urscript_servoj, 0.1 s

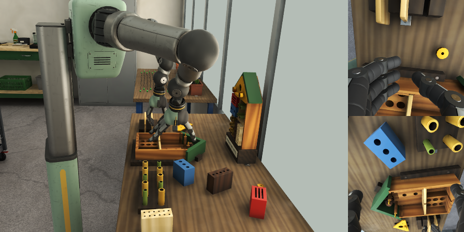R joints 85 69 -117 141 -50 -23 -11, 313 -196 182, 10 30 -95, -94 33 1, 126, tips 0 -75 145, 23 95 135, 0 74 147, -23 95 135. L joints 87 32 -124 119 -64 -16 -21, 353 180 110, -6 8 -99, 96 -26 -8, 16, tips 0 18 145, 23 -16 147, 0 -16 147, -23 -16 147. Torso joints 902. Base. Camera -92 -1210 659, 34 88 -33, 94 -35 4
servoj([1.4853, 1.2073, -2.0453, 2.4636, -0.8790, -0.4020, -0.1910]) # right
rq_move(0) # right
set_thumb([0.000, -0.075, 0.145]) # right
set_index([0.023, 0.095, 0.135]) # right
set_middle([0.000, 0.074, 0.147]) # right
set_ring([-0.023, 0.095, 0.135]) # right
servoj([1.5219, 0.5580, -2.1727, 2.0839, -1.1153, -0.2789, -0.3632]) # left
rq_move(222) # left
set_thumb([0.000, 0.018, 0.145]) # left
set_index([0.023, -0.016, 0.147]) # left
set_middle([0.000, -0.016, 0.147]) # left
set_ring([-0.023, -0.016, 0.147]) # left
set_torso([0.902])
set_base([0.000, 0.000, 0.0000])

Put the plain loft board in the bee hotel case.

servoj([1.4826, 1.2051, -2.0465, 2.4613, -0.8766, -0.4045, -0.1922]) # right
set_index([0.023, 0.099, 0.132]) # right
set_ring([-0.023, 0.099, 0.132]) # right
servoj([1.5298, 0.7386, -2.1865, 2.0797, -1.0910, -0.2854, -0.5547]) # left
set_torso([0.903])
set_base([0.000, 0.000, -0.0001])
